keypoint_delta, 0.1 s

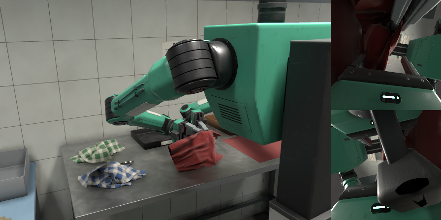R 171 439 1201, 30 15 -94, -6 99 13, 6. L 122 457 1126, 70 17 -70, 7 -98 -16, 95. Base. Camera 567, -1 27 96, 100 3 0

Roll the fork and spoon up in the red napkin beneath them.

R500500500500504501501495500 L498498500499506501500496499
